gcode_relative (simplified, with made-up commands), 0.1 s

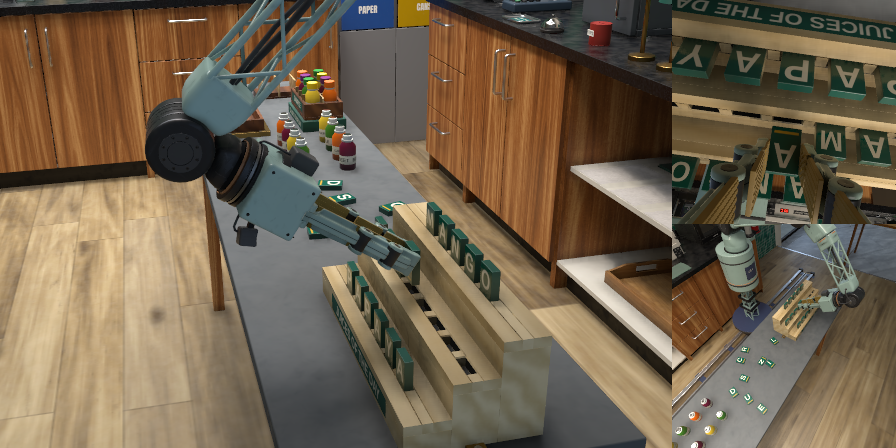R 720 -158 151, -83 0 -56, 0 -100 0, 35. Camera 1034 858 642, -20 -90 -39, -97 23 -2

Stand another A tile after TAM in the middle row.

G91 G1 X-0.2 Y0.0 Z-2.6 A0.0 B0.0 C0.0 S0.0
